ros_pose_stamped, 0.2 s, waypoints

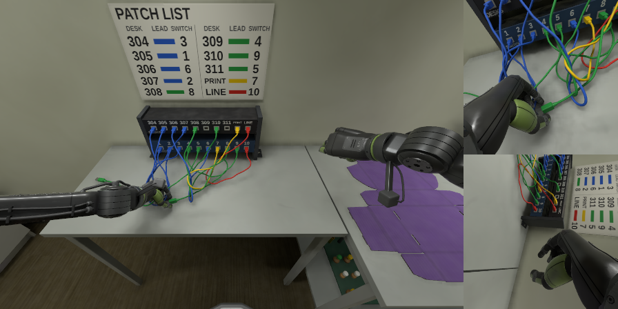R 496 -307 1008, 63 -33 -71, 46 89 -1, 15, tips 15 26 124, 15 68 125, 7 43 74, -10 40 66, -22 39 60. L 456 222 822, 8 -34 -94, -97 -26 1, 12, tips 15 -28 124, 15 -66 125, 7 -43 75, -10 -40 66, -22 -39 60. Base. Head 0 42. Camera 106 0 1351, 75 0 -67, 0 -100 0
right_pose: {position: {x: 0.4957, y: -0.3072, z: 1.0079}, orientation: {x: 0.217, y: 0.898, z: -0.092, w: 0.370}}
right_gripper: {position: 0.0151}
right_thumb: {thumb_x: 0.0149, thumb_y: 0.0257, thumb_z: 0.1243}
right_index: {index_x: 0.0153, index_y: 0.0683, index_z: 0.1251}
right_middle: {middle_x: 0.0065, middle_y: 0.0434, middle_z: 0.0740}
right_ring: {ring_x: -0.0100, ring_y: 0.0403, ring_z: 0.0659}
right_little: {little_x: -0.0217, little_y: 0.0389, little_z: 0.0597}
left_pose: {position: {x: 0.4556, y: 0.2221, z: 0.8221}, orientation: {x: 0.780, y: -0.600, z: 0.137, w: 0.113}}
left_gripper: {position: 0.0115}
left_thumb: {thumb_x: 0.0150, thumb_y: -0.0280, thumb_z: 0.1244}
left_index: {index_x: 0.0152, index_y: -0.0656, index_z: 0.1251}
left_middle: {middle_x: 0.0066, middle_y: -0.0435, middle_z: 0.0746}
left_ring: {ring_x: -0.0097, ring_y: -0.0403, ring_z: 0.0661}
left_little: {little_x: -0.0217, little_y: -0.0389, little_z: 0.0600}
base: {forward: 0.0000, left: 0.0000, turn_left: 0.000}
head: {pan: 0.000, tilt: 0.726}

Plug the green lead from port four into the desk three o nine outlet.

right_pose: {position: {x: 0.4960, y: -0.3081, z: 1.0081}, orientation: {x: 0.217, y: 0.898, z: -0.092, w: 0.373}}
right_gripper: {position: 0.0157}
right_thumb: {thumb_x: 0.0148, thumb_y: 0.0258, thumb_z: 0.1243}
right_index: {index_x: 0.0152, index_y: 0.0681, index_z: 0.1250}
right_middle: {middle_x: 0.0065, middle_y: 0.0434, middle_z: 0.0737}
right_ring: {ring_x: -0.0101, ring_y: 0.0403, ring_z: 0.0656}
right_little: {little_x: -0.0215, little_y: 0.0389, little_z: 0.0597}
left_pose: {position: {x: 0.4563, y: 0.2213, z: 0.8197}, orientation: {x: 0.781, y: -0.599, z: 0.138, w: 0.114}}
left_thumb: {thumb_x: 0.0151, thumb_y: -0.0278, thumb_z: 0.1244}
left_index: {index_x: 0.0144, index_y: -0.0658, index_z: 0.1255}
left_middle: {middle_x: 0.0065, middle_y: -0.0434, middle_z: 0.0747}
left_ring: {ring_x: -0.0106, ring_y: -0.0399, ring_z: 0.0661}
left_little: {little_x: -0.0215, little_y: -0.0389, little_z: 0.0601}
